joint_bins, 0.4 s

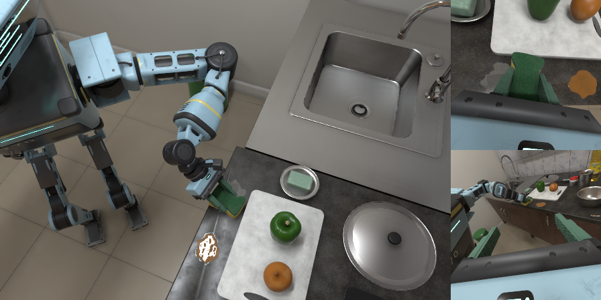R joints 86 32 -17 106 -70 81 -24, 499 -112 262, -1 96 -27, 100 -1 -9, 110. L joints 102 84 -82 133 -147 82 93, 479 455 26, 58 43 -70, 59 -81 -1, 47. Torso joints 306. Camera 869 297 959, -50 20 -84, 39 92 -1

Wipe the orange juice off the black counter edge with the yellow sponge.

128 128 128 128 128 128 128 255 123 148 128 135 126 114 126 101 128
